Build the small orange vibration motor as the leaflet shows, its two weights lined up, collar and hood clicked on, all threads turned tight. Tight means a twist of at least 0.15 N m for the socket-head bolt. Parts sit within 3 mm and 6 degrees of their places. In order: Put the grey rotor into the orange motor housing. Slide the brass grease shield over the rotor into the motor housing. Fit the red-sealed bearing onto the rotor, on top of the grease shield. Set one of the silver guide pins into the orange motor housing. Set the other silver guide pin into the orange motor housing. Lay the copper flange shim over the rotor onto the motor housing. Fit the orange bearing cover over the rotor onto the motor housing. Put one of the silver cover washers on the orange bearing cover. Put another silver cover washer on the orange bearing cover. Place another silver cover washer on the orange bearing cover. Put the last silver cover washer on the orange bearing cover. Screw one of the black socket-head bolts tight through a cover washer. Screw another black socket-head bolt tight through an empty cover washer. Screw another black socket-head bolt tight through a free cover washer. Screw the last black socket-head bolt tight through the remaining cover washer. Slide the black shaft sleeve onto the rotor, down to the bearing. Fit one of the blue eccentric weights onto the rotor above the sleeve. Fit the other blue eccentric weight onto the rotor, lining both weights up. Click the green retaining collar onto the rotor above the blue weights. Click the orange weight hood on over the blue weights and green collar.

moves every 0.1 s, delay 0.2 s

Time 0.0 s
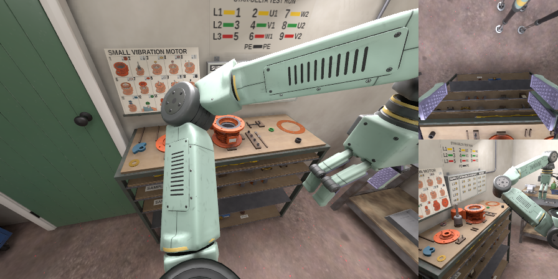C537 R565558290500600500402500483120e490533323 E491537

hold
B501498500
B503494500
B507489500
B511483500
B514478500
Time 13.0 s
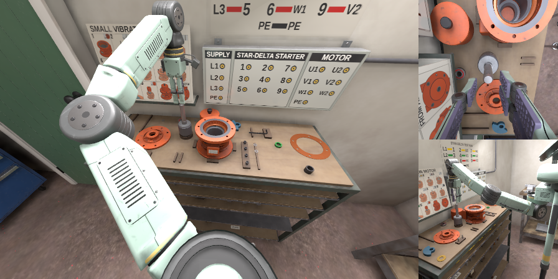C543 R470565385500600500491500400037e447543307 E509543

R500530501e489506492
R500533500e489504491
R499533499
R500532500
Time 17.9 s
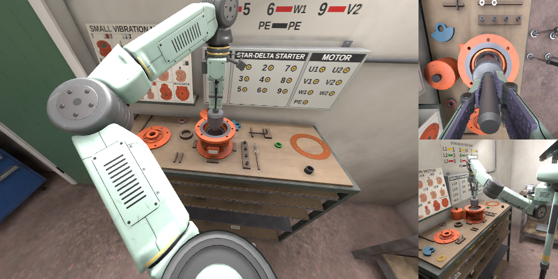C543 R506562366500600500490500400019e449535304 E509543

R500522499
R500523499
R499522499
R499516499
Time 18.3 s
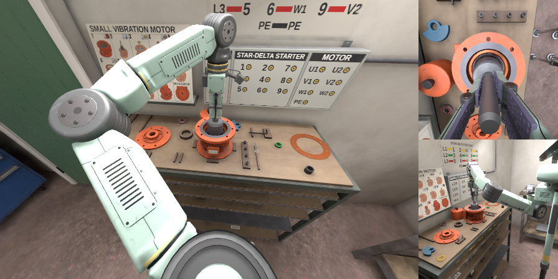C543 R506574366500600500490500400019e445541304 E509543

R500510499
R501505499
R500503499
R500503499
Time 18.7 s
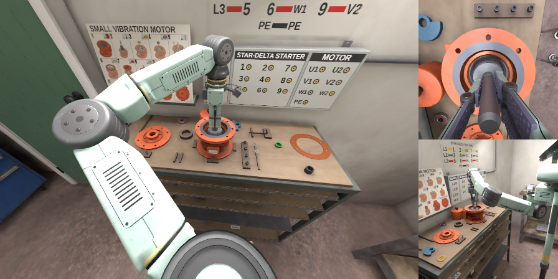C543 R506583366500600500490500400019e444545305 E509543

R500502499
R500500499
hold
hold
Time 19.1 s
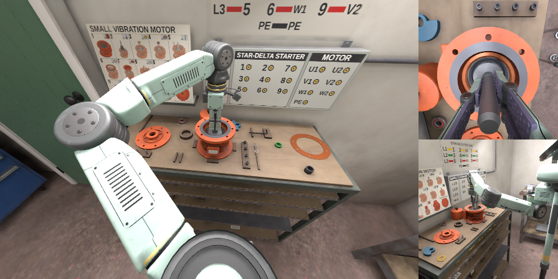C543 R506586366500600500490500400019e443546305 E509543

R500495500
hold
hold
hold
R500494499
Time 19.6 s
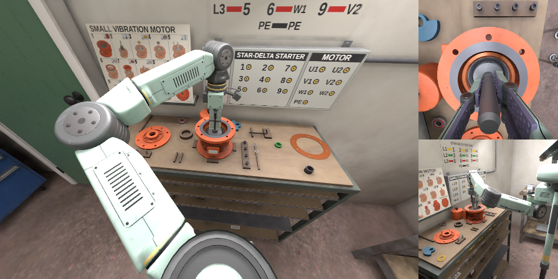C543 R506585366500600500490500400019e443546305 E509543

hold
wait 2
R500499499500500500514
hold
hold
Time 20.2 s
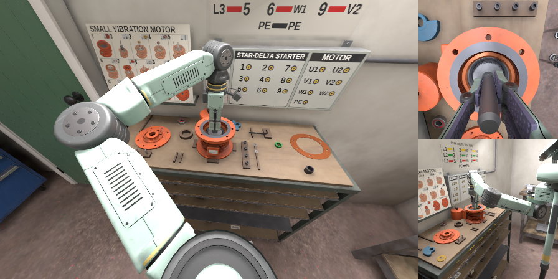C543 R506585366500600500490500400020e443546305 E509543

hold
hold
hold
hold
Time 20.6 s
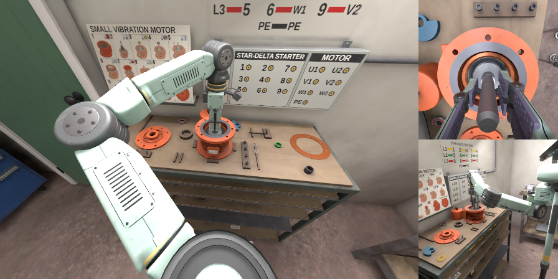C543 R506585366500600500490500400033e443546305 E509543

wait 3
R500500501
R500501501
hold
R500500500
hold
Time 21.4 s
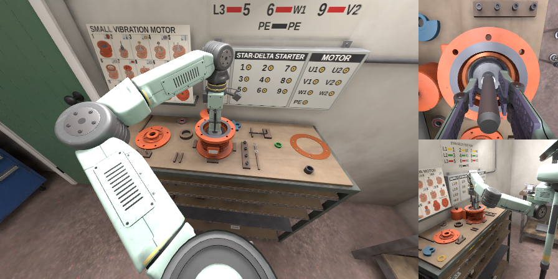C543 R506586366500600500490500400033e443546305 E509543

hold
R500496500
R500489500500500500531
R492487500
R478491501
R464495500
